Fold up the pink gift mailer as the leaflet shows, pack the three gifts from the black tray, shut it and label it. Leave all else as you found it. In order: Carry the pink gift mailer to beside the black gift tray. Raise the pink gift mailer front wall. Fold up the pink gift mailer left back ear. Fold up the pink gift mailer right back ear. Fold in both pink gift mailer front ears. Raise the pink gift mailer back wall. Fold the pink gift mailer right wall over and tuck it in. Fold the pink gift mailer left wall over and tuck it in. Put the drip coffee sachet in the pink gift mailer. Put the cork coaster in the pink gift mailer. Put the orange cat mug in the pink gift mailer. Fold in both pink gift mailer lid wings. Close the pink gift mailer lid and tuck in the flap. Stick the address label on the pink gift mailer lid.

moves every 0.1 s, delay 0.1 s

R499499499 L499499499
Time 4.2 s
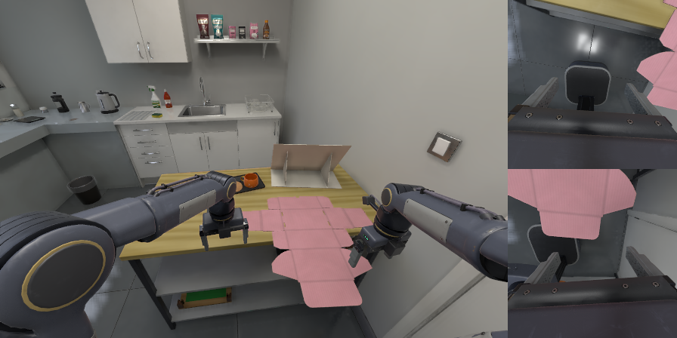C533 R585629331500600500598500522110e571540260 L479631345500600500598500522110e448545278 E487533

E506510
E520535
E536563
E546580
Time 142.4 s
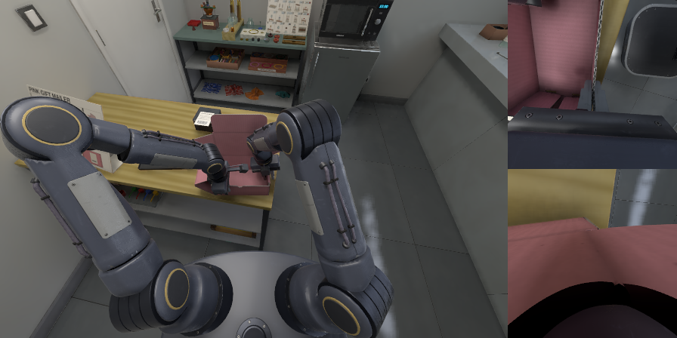C554 R518674363521598500598479498023e525559314 L476663343510599513499513401003e421552305 E500554

hold
L500499500498500500500
L500499501496500500500
L500499503494500500500
L500499504493500500500
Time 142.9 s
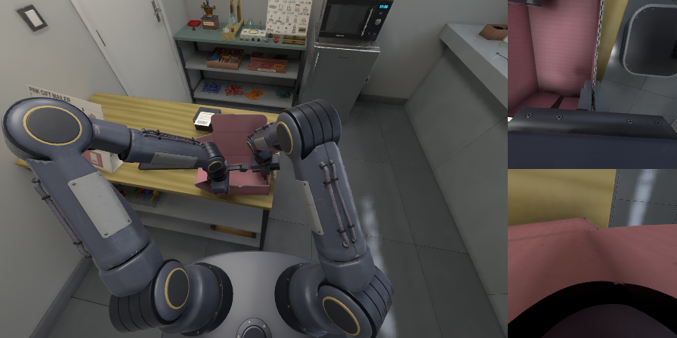C554 R518674364521598499598479499023e525559314 L476663343510599510499511401003e420553306 E500554

L500500504492500500500
L501501503492499500500
L500501502494499500500
hold
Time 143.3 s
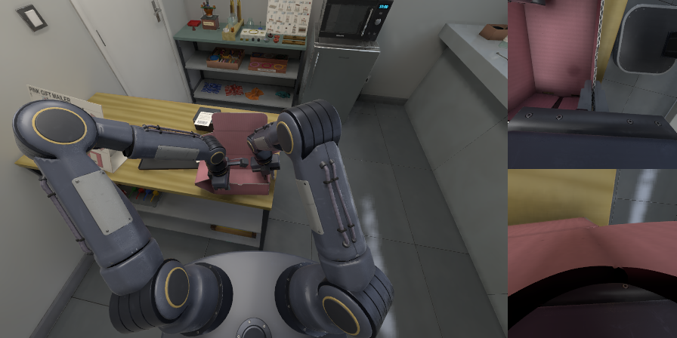C554 R518674364521598499598479498023e525559315 L476663345510599502498502400003e419556309 E500554

L500500500
hold
hold
R503503498 L501500501496499500500
R503506498502500495500 L501500503495499500500
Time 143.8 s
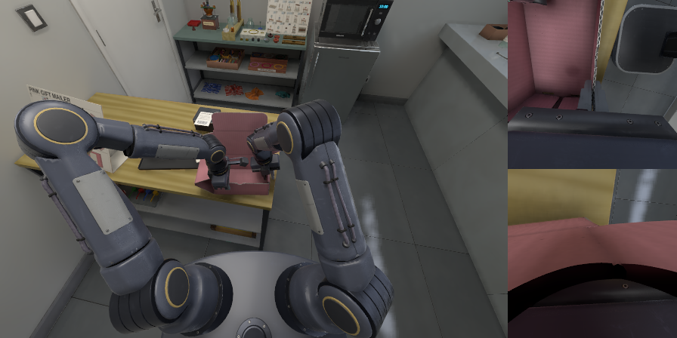C554 R518674364521598499598479498023e525559315 L476663345510600501498502400003e419556309 E500554

R504510499 L501500503495499499500
R504513499
R505516499 L501499501
R505518499500499495500
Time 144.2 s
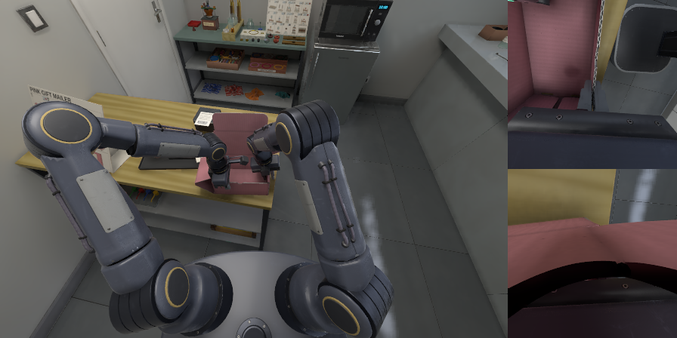C554 R518675364521598500598479498024e525560316 L476663346510600499498499400003e419558311 E500554

R506518498
R506518498
hold
hold
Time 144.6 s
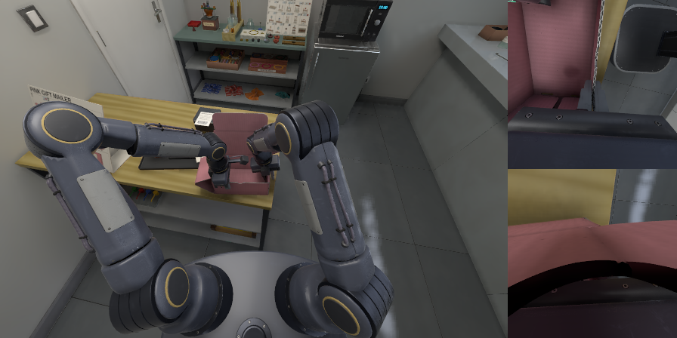C554 R518675364521598500598479498024e525560316 L476663347510600499498499400003e419558312 E500554

hold
hold
hold
hold
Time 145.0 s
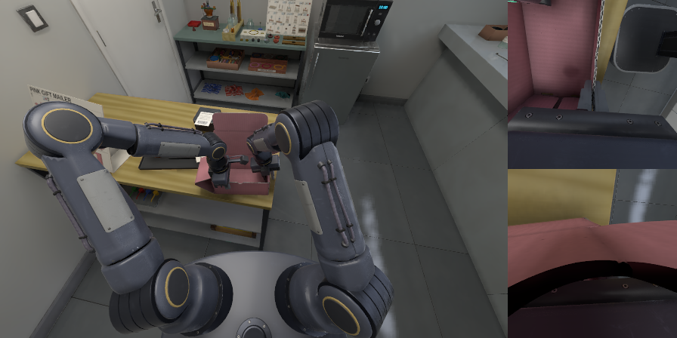C554 R518675364521598500598479498024e525560316 L476663347510600498498499400003e419558312 E500554

R507517498500499495510
R509516498500499495508
R510517498
R510516498
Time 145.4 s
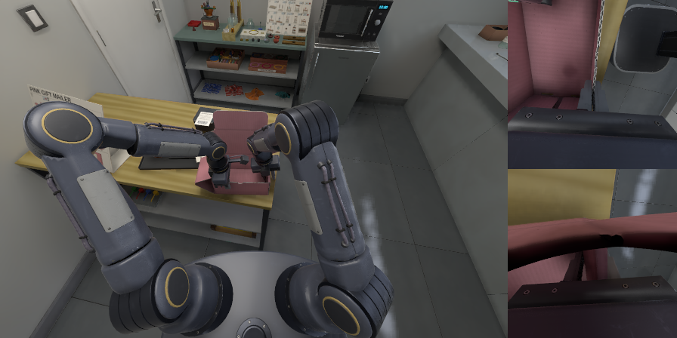C554 R519675364523597500597477498034e524560315 L476663346509600498498498400003e419559311 E500554

R509516498 L501499499499499499500
hold
R508517498
hold
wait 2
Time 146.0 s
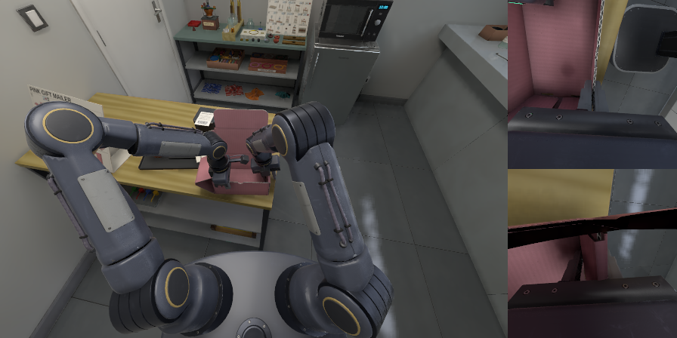C554 R519676364524597500597476498032e523560315 L476663347510600498498498400003e419559312 E500554

hold
L501499499499499499533
hold
hold
hold
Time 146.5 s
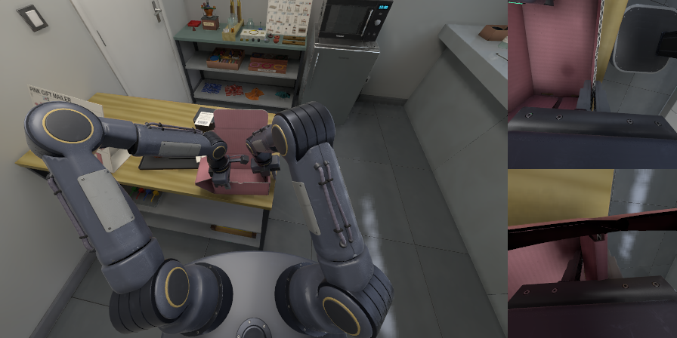C554 R519676364524597501597476498032e523560315 L476663346510599497499497400020e419559311 E500554

L501500500499500500500
hold
R507516498 L500490499501500500500
R505514498 L498473497503500500500
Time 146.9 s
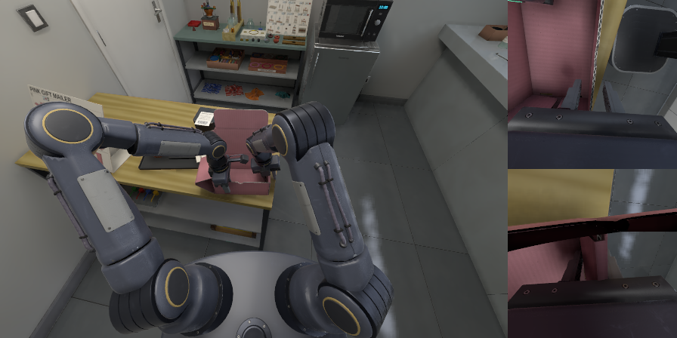C554 R519676364524597501597476498032e523560315 L476662346510599497499497400036e419558310 E500554

R504513498 L497460496504500500500
L497457497503500500500
L493458502501500503500
L487457509499500508500
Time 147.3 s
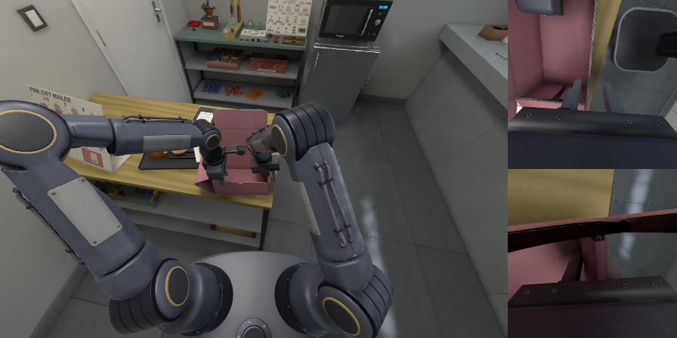C554 R519675364524597500597476498032e523560315 L474646345510600502499502400036e417550301 E500554

L480462515499500509500
L474471521499500505500
L468477526
L465481528
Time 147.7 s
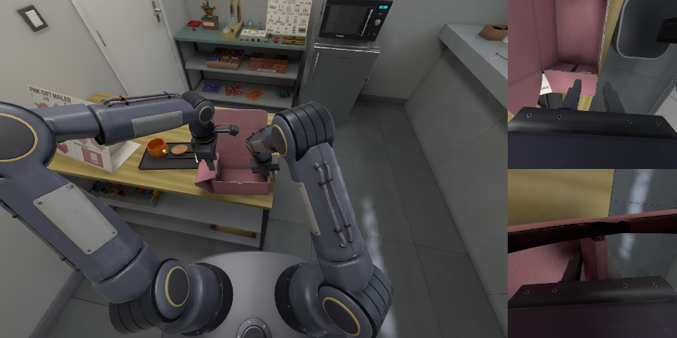C554 R519675364524597500597476498032e523560315 L462630354501600500499500400036e417547295 E500554

L465482529e490507503
L466483529e491509506
L475487532499500502500
L488492537497500503500
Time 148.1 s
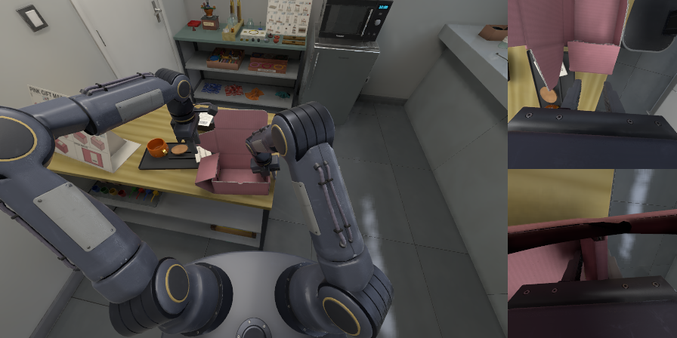C554 R519675364524597501597476498032e523560315 L448623367500600499499499400036e414551299 E500554

L501497542495500504500
L507499545494500505500
L508501536495500504500
L506501517
